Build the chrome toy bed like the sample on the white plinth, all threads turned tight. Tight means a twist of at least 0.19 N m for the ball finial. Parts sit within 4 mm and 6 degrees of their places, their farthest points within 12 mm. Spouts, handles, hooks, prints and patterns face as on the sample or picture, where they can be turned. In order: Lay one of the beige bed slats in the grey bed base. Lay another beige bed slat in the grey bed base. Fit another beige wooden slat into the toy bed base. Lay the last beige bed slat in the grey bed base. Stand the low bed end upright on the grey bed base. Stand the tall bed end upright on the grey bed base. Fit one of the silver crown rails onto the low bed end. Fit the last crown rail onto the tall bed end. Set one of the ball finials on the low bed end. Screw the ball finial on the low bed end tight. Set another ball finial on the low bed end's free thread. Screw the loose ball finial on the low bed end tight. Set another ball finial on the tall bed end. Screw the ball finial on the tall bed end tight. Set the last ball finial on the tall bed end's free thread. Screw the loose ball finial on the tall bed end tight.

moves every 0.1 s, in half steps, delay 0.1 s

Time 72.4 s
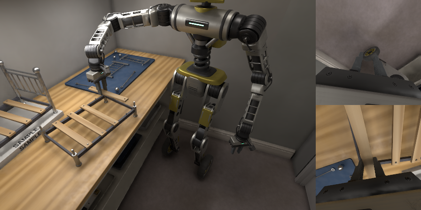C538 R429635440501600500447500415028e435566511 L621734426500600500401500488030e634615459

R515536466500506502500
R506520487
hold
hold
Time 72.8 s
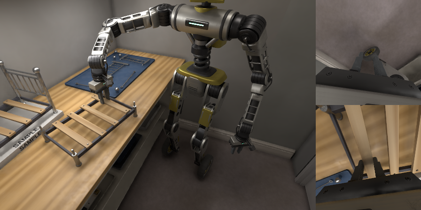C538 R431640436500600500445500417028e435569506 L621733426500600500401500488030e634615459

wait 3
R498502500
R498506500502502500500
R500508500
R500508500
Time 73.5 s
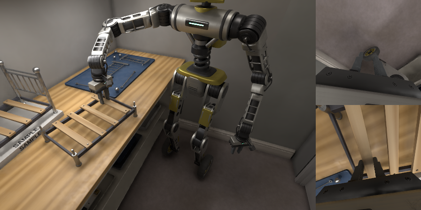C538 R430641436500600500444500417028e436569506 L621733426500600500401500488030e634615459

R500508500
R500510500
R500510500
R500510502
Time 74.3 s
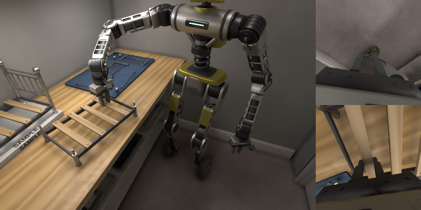C538 R431644436500600500444500417028e436571505 L621733426500600500401500488030e634615459

hold
hold
R500500500
hold
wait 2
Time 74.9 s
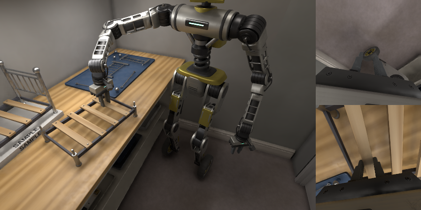C538 R431644436501600500444500417028e436571505 L621733426500600500401500488030e634616459

R498500500500500500500
hold
R500500500500500500511
hold
hold
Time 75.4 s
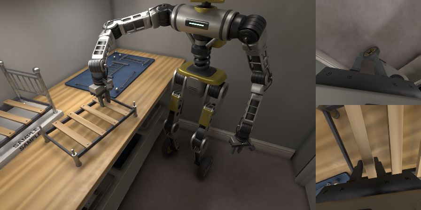C538 R430644436501600500444501417039e436571505 L621733426500600500401500488030e634615459

hold
R499492506
R502478514
R507472537500496500500
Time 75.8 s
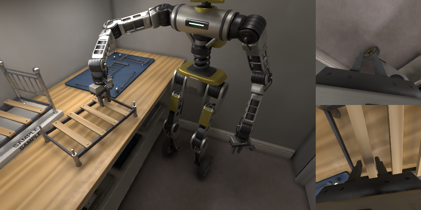C538 R431642437501600500444500417039e436570507 L621733426500600500401500488030e634615459

R513476572498492498500
R518484603497482494500
R522488622495470489500
R523488626496460487500
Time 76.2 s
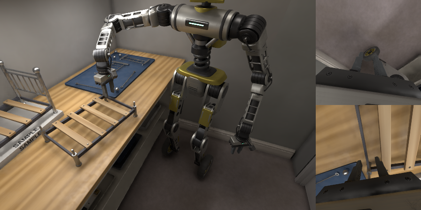C538 R434638458505600498456500410039e436565529 L621733426500600500401500488030e634615459

R523490628496454487500
R523494628496452485483
R523496630498454484500
R519498632500454486500
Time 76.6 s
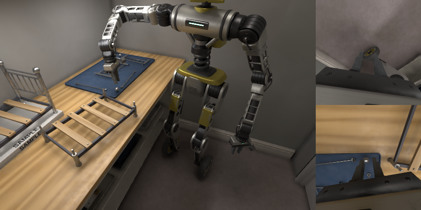C538 R440636486516599498489500401022e444557553 L621733426500600500401500488030e634615459

R517500631500452486500
R516504633502452484500
R514506633504454484500e553468558
R510506635504454486500
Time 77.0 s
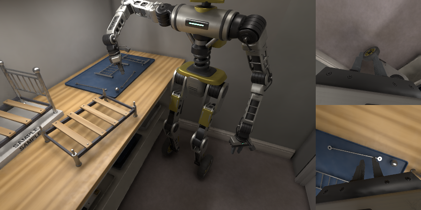C538 R444637515526596506524500403022e456548568 L621733426500600500401500488030e634615459

R508506634504452486500
R508506634506452487500
R506506634508454489500
R506506636509454491500e536474519
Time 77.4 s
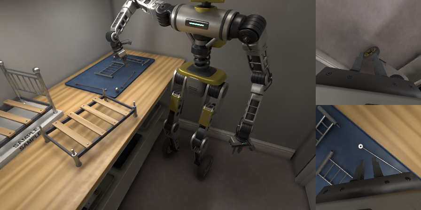C538 R446638545531593520556499417022e466541575 L621733426500600500401500488030e634615459

R506506636509452491500e534476517
R504504636509454491500e529476512
R504504636511456491500e523476507
R505504632511460493500e523478507
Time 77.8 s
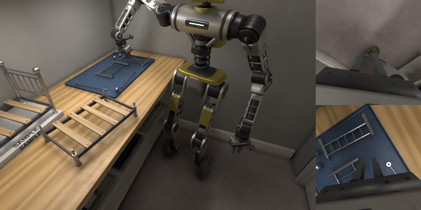C538 R447640575527589536580500441022e473536578 L621733426500600500401500488030e634615459

R505504628509470495500e519484507
R504508609506482497500e512490504
R502512577504490501500e504502503
R501512540
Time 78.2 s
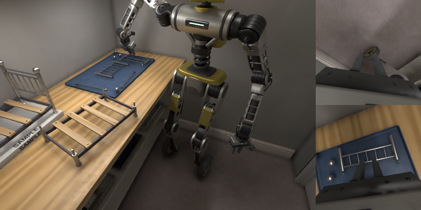C538 R448641598523587544589500454022e476534579 L621733426500600500401500488030e634615459

R500506514500500500500
hold
hold
R500500500
hold
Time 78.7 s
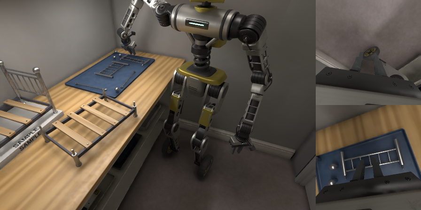C538 R448642600523587544589500454022e475534579 L621733426500600500401500488030e634615459

R502512502
R502534502
R502550502
R503554504
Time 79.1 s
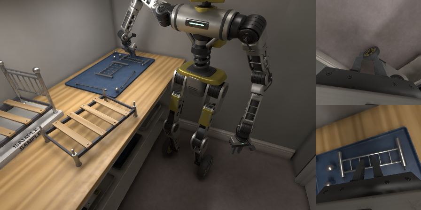C538 R449649600523587544589500454022e471538578 L621733426500600500401500488030e634615459

R503546504
R502530502e485522494
R500516500
hold
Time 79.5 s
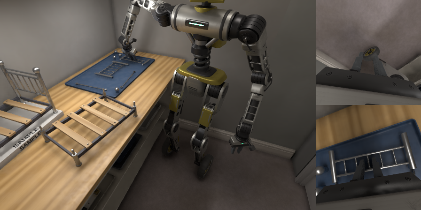C538 R449656601523587544589500454022e467543576 L621733426500600500401500488030e634616459

hold
R500500500500500500478
hold
hold
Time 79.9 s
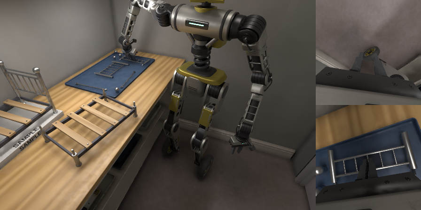C538 R449656601523587544589500454004e467543576 L621733426500600500401500488030e634615459

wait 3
R500470500
R500444498
R499440490
R494452471e527476510
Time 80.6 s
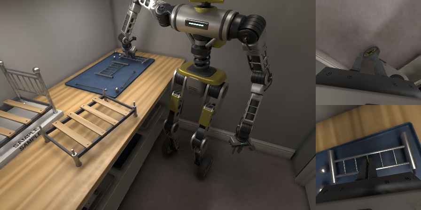C538 R449648601523587544589500454004e473537578 L621733426500600500401500488030e634616459

R484468435498502502500
R479478400494502503500
R475480382491502505500
R474482375487502506500e492510499
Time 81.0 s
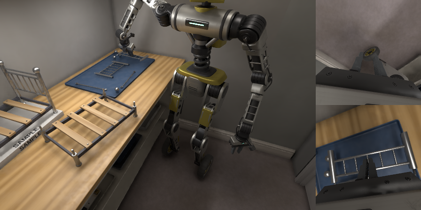C538 R446641584521588541589500454004e473535578 L621733426500600500401500488030e634615459

R475482372481502510500e496516501
R471482369476502513500e492516499
R471482369476502513500e488518498
R471482369476502513500
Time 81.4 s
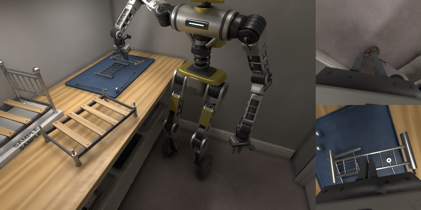C538 R439637556514595528588501452004e471538578 L621733426500600500401500488030e634615459

R471482369476502515500
R473482369476502515500
R473482369474502513500
R471482369474502513500
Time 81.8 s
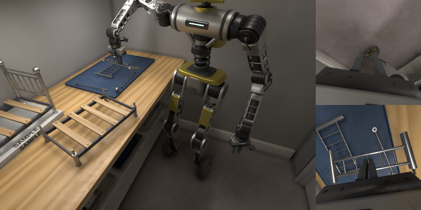C538 R433633527504599510587502450004e463544574 L621733426500600500401500488030e634616459

R471482371476502515500
R471482371476502515500
R471482369474502515500
R469484369474502517500
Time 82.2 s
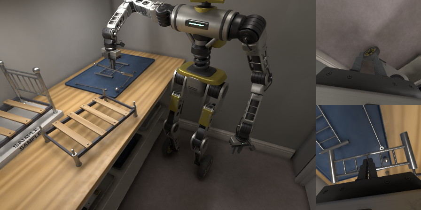C538 R426629499493599492586502449004e453550565 L621733426500600500401500488030e634616459

R469484369474502517500
R471482369474500515500
R471482369474500517500
R471484369474502517500e461522428
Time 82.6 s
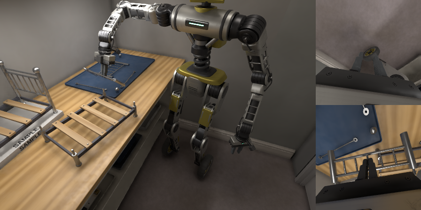C538 R420626470482594473585501447004e443558551 L621733426500600500401500488030e634616459

R471484371474502517500
R469482371472500516500
R471486371472500516500
R469486371473502519500
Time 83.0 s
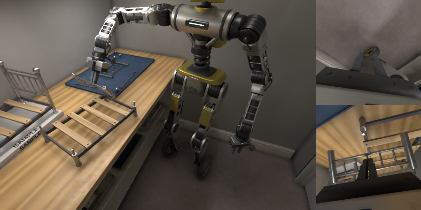C538 R413622441470584455584501446004e436563534 L621733426500600500401500488030e634615459

R469486371473502519500
R469486371472500516500e496528413
R469486373472500516500e502528407
R469486373473502519500e511532403
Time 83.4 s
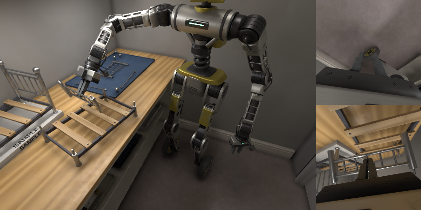C538 R406619412460569439584500445004e435569514 L621733426500600500401500488030e634615459

R471488373478502517500e520532396
R472490375480500513500e529524389
R473492385487500510500
R473496398491502507500
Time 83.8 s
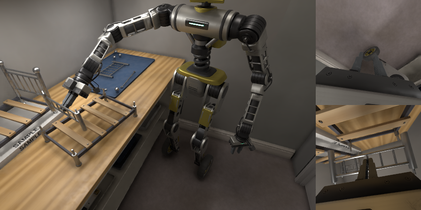C538 R400617384454553429583499445004e441574489 L621733426500600500401500488030e634615459

R482504427
R487514460
R490512485500500502500
hold
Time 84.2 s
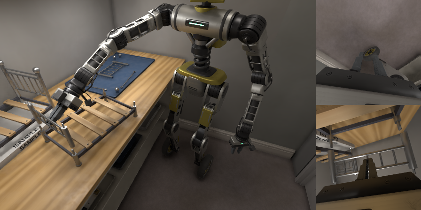C538 R397618370452551428583499444004e449575475 L621733426500600500401500488030e634615459

hold
hold
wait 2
R500500502
hold
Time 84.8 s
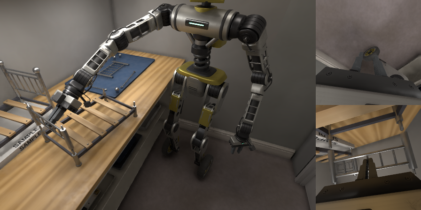C538 R396619370452550428583500444004e449575475 L621733426500600500401500488030e634615459

hold
R500500500
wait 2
R500502498500500502500
R500506498
R500508498
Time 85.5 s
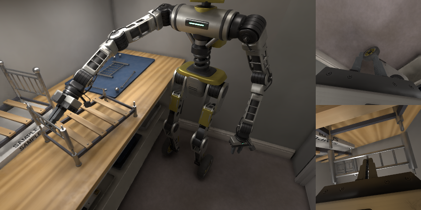C538 R396619370452550428583500444004e449575475 L621733426500600500401500488030e634615459

R500508500
R500508500
R500508500
R500510500
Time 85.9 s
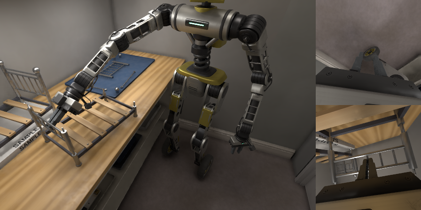C538 R396621370452550428583500444004e450576474 L621733426500600500401500488030e634615459

R500510500
R500512500500500502500
R500512500
R500512500
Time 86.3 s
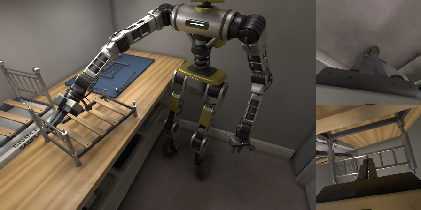C538 R396623370452549428583500444004e451577473 L621733426500600500401500488030e634615459

R500512500
R500512500
R500512500
R500512500
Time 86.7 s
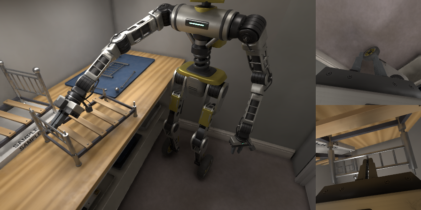C538 R396625370451549428583500444004e452578473 L621733426500600500401500488030e634615459

R500512500
R500512500
R500512500
R500512500
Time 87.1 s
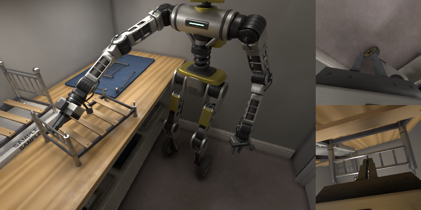C538 R396628370451549428583500444004e453579472 L621733426500600500401500488030e634615459

R500514500
hold
R498502500
hold
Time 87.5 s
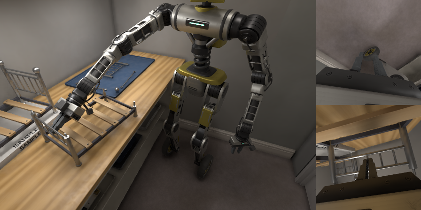C538 R396628370451549427583500444004e453579471 L621734426500600500401500488030e634615459

hold
R500502500
hold
hold
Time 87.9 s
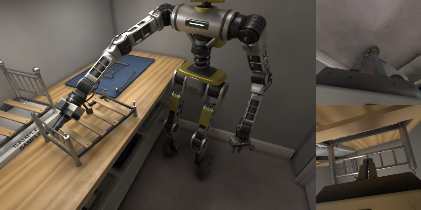C538 R396628370451549428583500444004e453579472 L621733426500600500401500488030e634615459

R500500500
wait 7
R500500500500500500516
hold
hold
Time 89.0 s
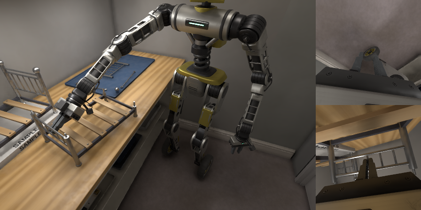C538 R396628370451549428583500444020e453579472 L621733426500600500401500488030e634615459

hold
hold
R508494513
R516486532
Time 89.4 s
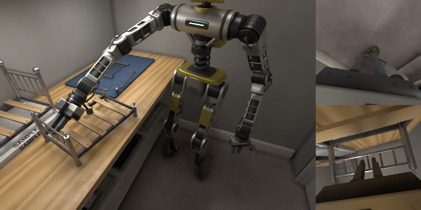C538 R397627371452549428583500444020e451580474 L621734426500600500401500488030e634615459

R514488562502502498500
R509498586506504497500
R506506606511508493500
R504510622516514488500e464488602
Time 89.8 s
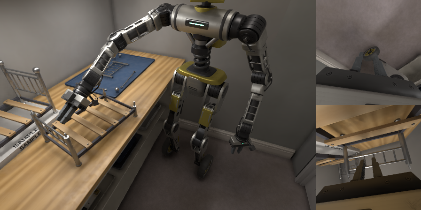C538 R400626388450553432581501441020e442581495 L621733426500600500401500488030e634615459

R503512632520522485500e469474595
R504516634525526481500
R504516634525528479500
R506516636525530479500
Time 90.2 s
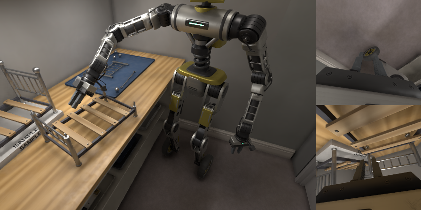C538 R401628417447569451569502428020e437576515 L621733426500600500401500488030e634615459

R506516636525532479500
R506514636523532479500
R506514636521532477500
R508514636519532476500
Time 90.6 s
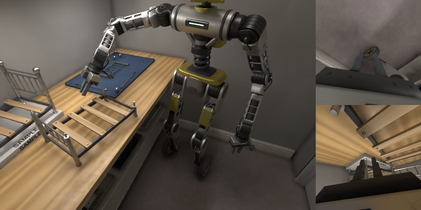C538 R402631447450583476551506414020e437571531 L621733426500600500401500488030e634615459

R510514635517534478500
R511514633515534478500
R511514633511536477500
R513512633507536479500
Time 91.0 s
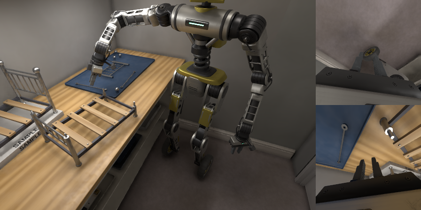C538 R405634476461592497528508404020e441563546 L621733426500600500401500488030e634615459

R513510631505536478500
R515512629503538478500
R513512629501538480500
R513512627499538480500
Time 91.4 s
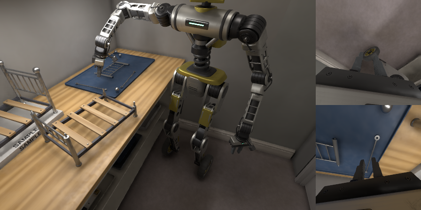C538 R408636505476597507502508400020e449552560 L621733426500600500401500488030e634615459

R511512627495538479500e544458550
R512512625492538481500e545464544
R512512623490536483500
R510512624490532483500
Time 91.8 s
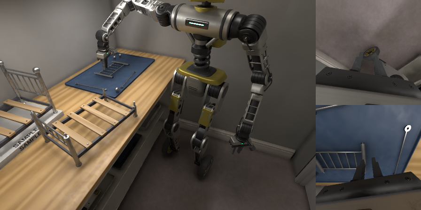C538 R411639532493600506474504403020e458543570 L621733426500600500401500488030e634615459

R508512620492524487500
R507512614493516491500
R504514589495510495500
R502516561
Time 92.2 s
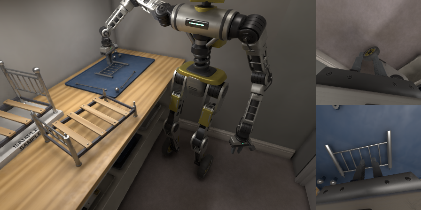C538 R412642556501600500461500408020e464539573 L621733426500600500401500488030e634615459

R502514531
hold
hold
hold
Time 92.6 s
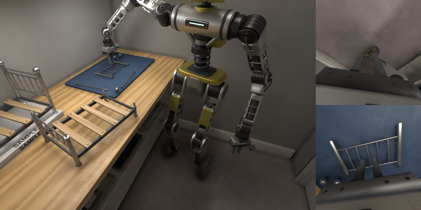C538 R413643560501600500461500408020e464540573 L621733426500600500401500488030e634615459

R500500500
R500508500
R500530498500500502500
R500548498
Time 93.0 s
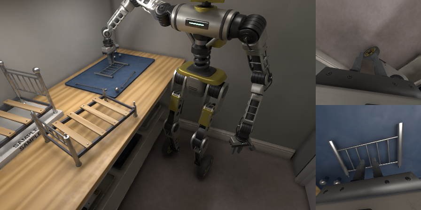C538 R413646560500600500461500408020e463541573 L621733426500600500401500488030e634615459

R498554500
R498548500
R500534500
R500518500
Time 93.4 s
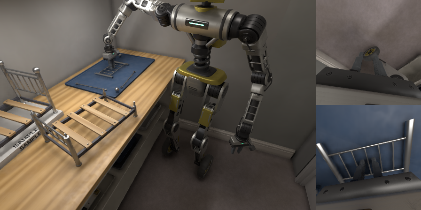C538 R413656560500600500461500408020e458546569 L621733426500600500401500488030e634615459

R500508500
R500502500
hold
R500498500500502500480
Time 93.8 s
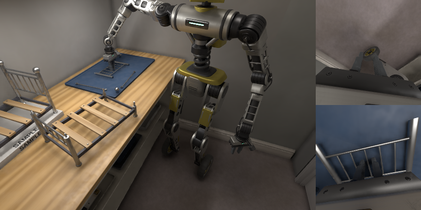C538 R413657560500600500461500408020e457546569 L621733426500600500401500488030e634615459

hold
R500500500500500500500
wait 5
R502500500
R502500498
hold
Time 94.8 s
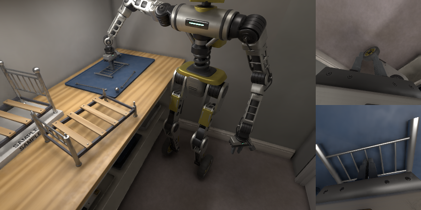C538 R413657560500600500461500408005e457546569 L621733426500600500401500488030e634615459

hold
R500470500e520490517
R500438498498502502500
R500410488492514511500
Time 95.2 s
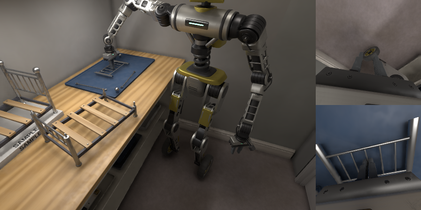C538 R413651559499600499460499408005e461543572 L620733426500600500401500488030e634615459

R501400474485528518500
R501416466481544524500
R503442462480556526500e547456514
R505458460481562522500e534458505
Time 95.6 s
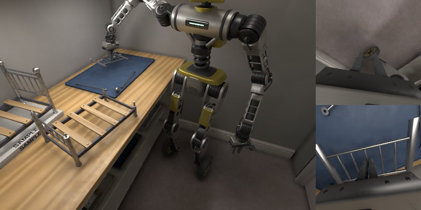C538 R413634553481598491436480426005e474531577 L621733426500600500401500488030e634615459

R507464463482566516500e517456492
R507468465480568511500e510464489
R509470465479568507500e513476496
R513470463478568501500
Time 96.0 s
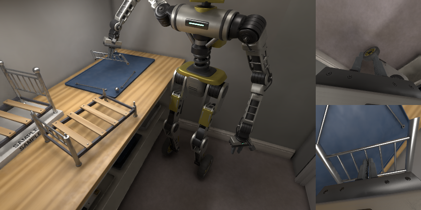C538 R415626545466594491411465470005e477524576 L621733426500600500401500488030e634615459

R515472464474568495500
R515474462473568490500
R517474460472564484500
R520474458471560478500
